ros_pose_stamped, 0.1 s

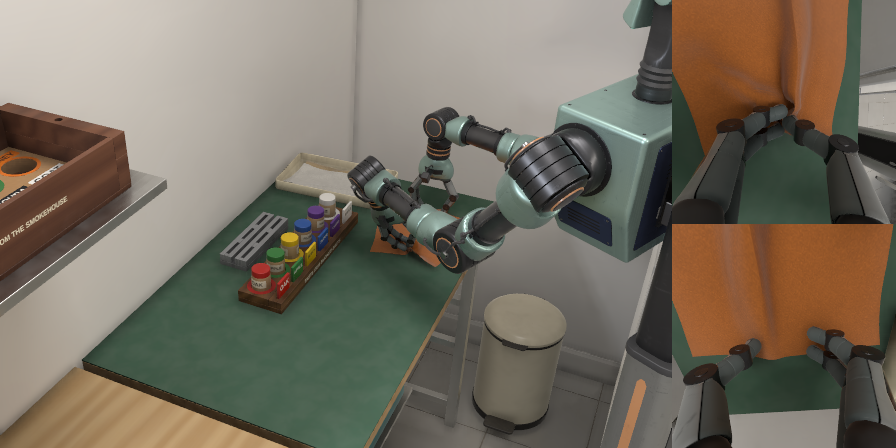R 633 -112 26, 0 4 -100, 90 43 2, 51, tips 0 -34 145, 12 33 147, -12 33 147. L 548 58 28, -14 -46 -88, -88 -35 32, 0, tips 0 7 142, 12 -4 145, -12 -6 144. Base. Camera -577 1224 1106, 65 -54 -54, -63 -77 2
right_pose: {position: {x: 0.6331, y: -0.1116, z: 0.0259}, orientation: {x: -0.535, y: -0.844, z: -0.016, w: 0.011}}
right_gripper: {position: 0.0506}
right_thumb: {thumb_x: 0.0000, thumb_y: -0.0344, thumb_z: 0.1454}
right_index: {index_x: 0.0115, index_y: 0.0333, index_z: 0.1466}
right_middle: {middle_x: -0.0115, middle_y: 0.0334, middle_z: 0.1467}
left_pose: {position: {x: 0.5478, y: 0.0579, z: 0.0276}, orientation: {x: 0.818, y: -0.519, z: 0.065, w: 0.237}}
left_gripper: {position: 0.0000}
left_thumb: {thumb_x: 0.0000, thumb_y: 0.0068, thumb_z: 0.1422}
left_index: {index_x: 0.0115, index_y: -0.0044, index_z: 0.1453}
left_middle: {middle_x: -0.0115, middle_y: -0.0064, middle_z: 0.1442}
base: {forward: 0.0000, left: 0.0000, turn_left: 0.000}

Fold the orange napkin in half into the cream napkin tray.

right_pose: {position: {x: 0.6329, y: -0.1109, z: 0.0204}, orientation: {x: -0.535, y: -0.844, z: -0.016, w: 0.011}}
right_gripper: {position: 0.0512}
right_thumb: {thumb_x: 0.0000, thumb_y: -0.0350, thumb_z: 0.1454}
right_index: {index_x: 0.0115, index_y: 0.0336, index_z: 0.1466}
right_middle: {middle_x: -0.0115, middle_y: 0.0338, middle_z: 0.1467}
left_pose: {position: {x: 0.5477, y: 0.0579, z: 0.0276}, orientation: {x: 0.818, y: -0.519, z: 0.065, w: 0.237}}
left_thumb: {thumb_x: 0.0000, thumb_y: -0.0085, thumb_z: 0.1340}
left_index: {index_x: 0.0115, index_y: 0.0097, index_z: 0.1379}
left_middle: {middle_x: -0.0115, middle_y: 0.0055, middle_z: 0.1386}
base: {forward: 0.0002, left: 0.0000, turn_left: 0.000}
